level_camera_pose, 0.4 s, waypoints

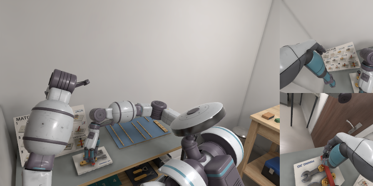R -249 798 860, -3 100 -1, -26 -1 -97, 20, tips 22 37 153, 34 77 154, 9 77 154. L -367 435 793, -11 97 23, 71 24 -67, 119, tips 22 14 152, 30 -130 154, 6 -130 154. Base. Camera 884, 1 40 92, 100 -3 0
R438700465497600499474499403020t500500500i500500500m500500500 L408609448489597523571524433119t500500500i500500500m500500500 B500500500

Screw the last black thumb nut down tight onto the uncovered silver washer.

R438701465497600499474499403005t502517496i498492497m499492496
